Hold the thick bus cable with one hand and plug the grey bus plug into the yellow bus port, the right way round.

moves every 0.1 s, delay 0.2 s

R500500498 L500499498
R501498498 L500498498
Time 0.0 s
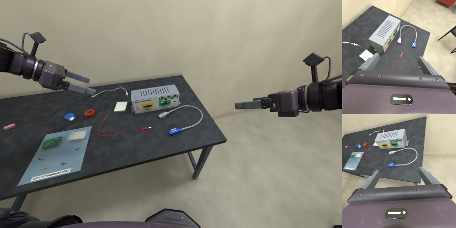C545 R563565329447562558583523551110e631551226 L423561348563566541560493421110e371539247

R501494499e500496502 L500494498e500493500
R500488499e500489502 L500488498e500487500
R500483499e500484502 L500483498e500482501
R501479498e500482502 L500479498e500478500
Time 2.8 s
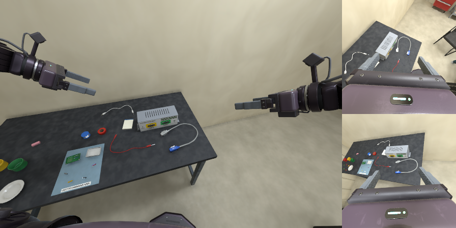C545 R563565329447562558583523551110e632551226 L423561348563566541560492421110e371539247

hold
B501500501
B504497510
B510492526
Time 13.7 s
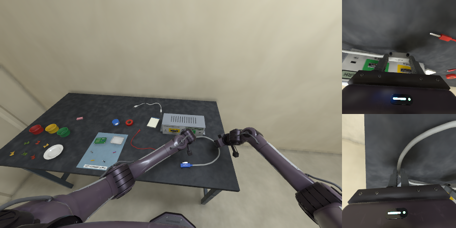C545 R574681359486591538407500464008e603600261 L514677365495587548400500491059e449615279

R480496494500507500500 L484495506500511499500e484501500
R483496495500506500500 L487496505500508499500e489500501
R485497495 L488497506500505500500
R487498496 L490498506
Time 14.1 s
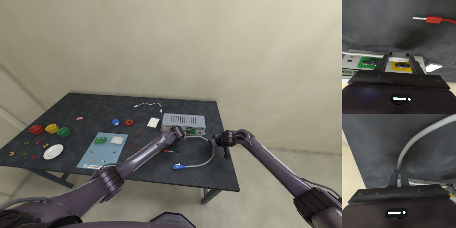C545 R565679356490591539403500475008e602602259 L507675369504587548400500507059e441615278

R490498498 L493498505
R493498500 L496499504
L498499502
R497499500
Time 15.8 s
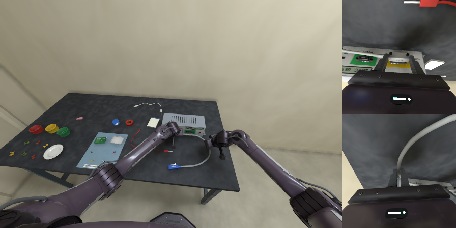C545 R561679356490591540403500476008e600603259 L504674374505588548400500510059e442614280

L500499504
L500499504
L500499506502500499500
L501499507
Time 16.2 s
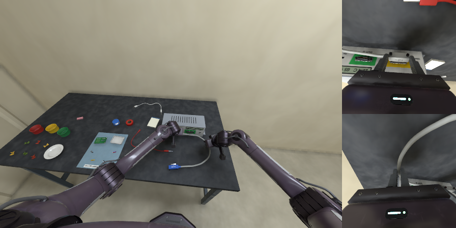C545 R561679356490591540403500476008e600603260 L504675375505588547401500510059e443614281

hold
hold
hold
L501499508
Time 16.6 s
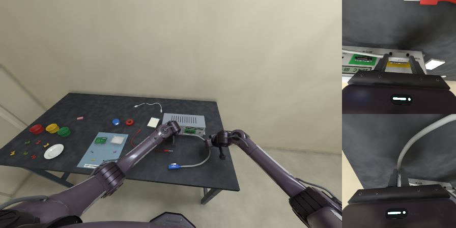C545 R561679357490591540403500476008e600603260 L504675376504588548400499510059e444614282

L501499510
L501499511503500498500
L501499513
L501499514
L501499514
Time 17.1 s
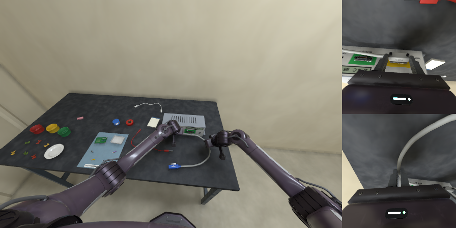C545 R561679357490591540403500476008e600604261 L505675377504588548400500510059e445613284

L501499513
L502498514
L502498515
L502498516
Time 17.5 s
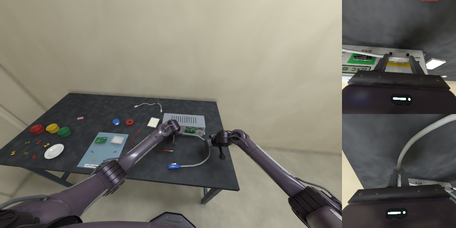C545 R561679357490591540403500476008e600604262 L505675378504588547400500510059e446613285

hold
hold
L501498511
L501498507504500499500
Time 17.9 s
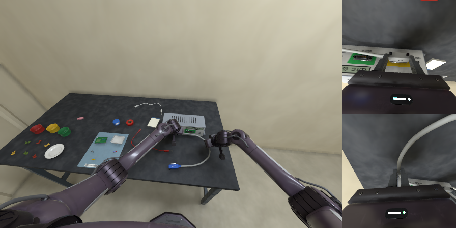C545 R561679357490591540403500476008e600604262 L505675379504588547401500510059e446612286

L500498503503500499500
L500498500502500499500
L500498498501500499500
L500498497
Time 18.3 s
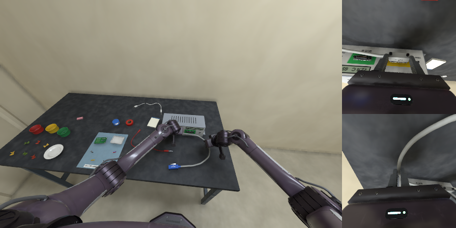C545 R561679356490591539403500476008e600603260 L504675376504588548400500510059e444613282

hold
hold
R499503498 L500498498500500499526
R499508499 L500498499
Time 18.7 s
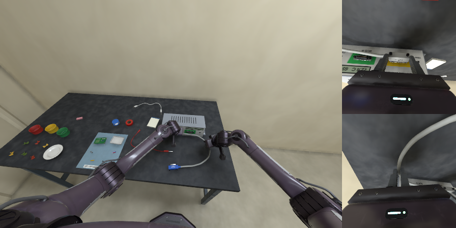C545 R561679355490591539403500476008e601603258 L504675376504588548400500510059e443613281

R499512499
R499513499500500500540 L500498499
R499512498500500500540
R500509499500500500540 L498499499
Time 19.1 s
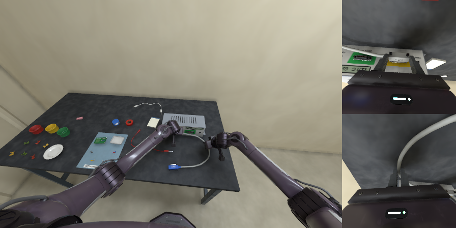C545 R561684356490591539403500475008e599605259 L505674376505588548401500510074e444613281

R500504499500500500540 L497493496
R499500499500500500530 L495484491
L490475485
R499497498 L484469481
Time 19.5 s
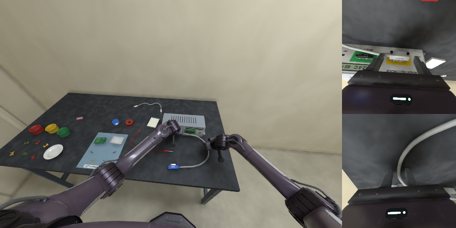C545 R561687355490591539403500475049e598605259 L504671374505588548401500510085e442614279

R500488494 L477466481
R502478490 L471467482
R503470486 L469471484
R503464484e516490492 L469475486
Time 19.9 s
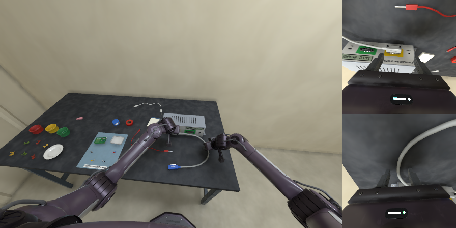C545 R562682353490591540403500475050e601604257 L495657366506587548401501510085e436619270

R503465485 L471479488
R503469486 L474483490
R502474488 L478487493
R502479491 L482491494
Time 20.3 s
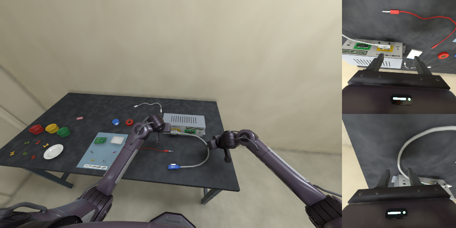C545 R563667347490591540403500475050e608600253 L482647361505587548401501510085e436623261

R501488495 L489495496
hold
R499499499
hold
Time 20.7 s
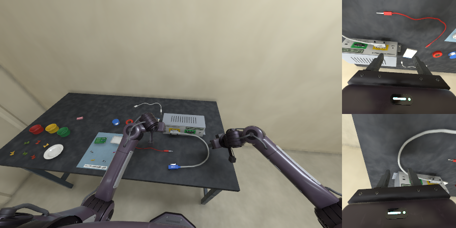C545 R564662345490591539403500476050e610598252 L478644360505588548401501510085e438624258

R497499498500500500532
R489499493500501500500 L498499499
R478500488500502500500
R468500484500503499500
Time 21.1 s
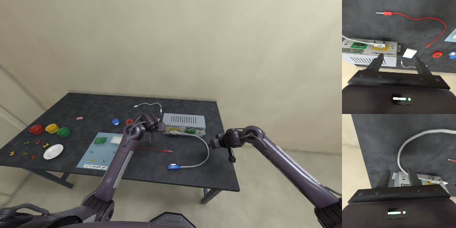C545 R562662344490591539403500476055e609599252 L477644360505588548400500510085e438624258

R461500480500504499500
R458501478499504500500
R457502477499504500500
R456503477499504500500
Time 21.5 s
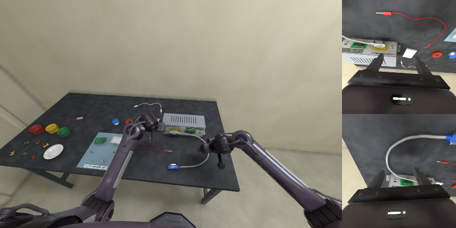C545 R546662336493592539402500481082e604604253 L478644360505588548400500510085e438624258

R456504476499504500500
R457504477499504500500
R459505478499504500500e471515506
R462506480499504499500e472513505
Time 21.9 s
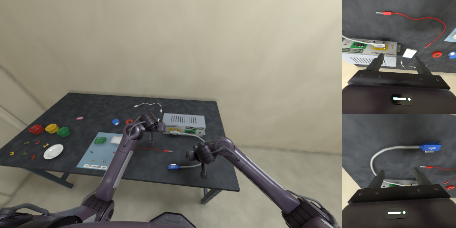C545 R525664324495592538401500489082e592612254 L478644360505588548400500510085e438624259

R465507482499504499500
R469507484500503500500
R473507487500502500500
R479507490500502500500
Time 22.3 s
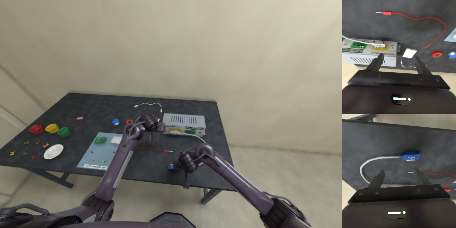C545 R511668318498593538400500494082e581617255 L478645360505588548400501510085e438624258

R483507492
R487506495
R491504497
R496502498
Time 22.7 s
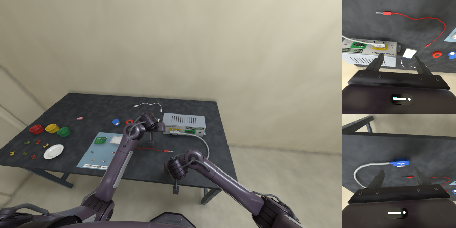C545 R503671314499593538400501496082e577618257 L478645360505588548400500510085e438624259

hold
hold
hold
hold
hold
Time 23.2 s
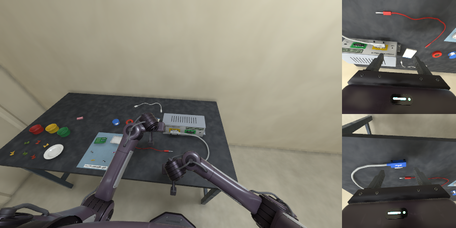C545 R502672314499593538400500495082e577618257 L478645360505588548400501510085e438624259

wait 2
R502507502
R502515506
R502518508499500501500
R501518507
R501516505
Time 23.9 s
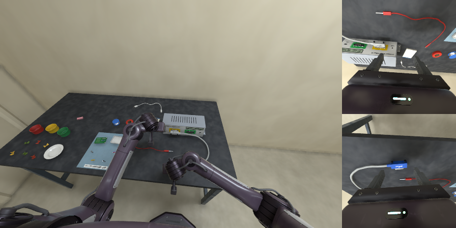C545 R503676316499593537400500495082e580615262 L478645360505588548400501510085e438624259

R500513504
R500511503
R500509503e499495509
R500507502
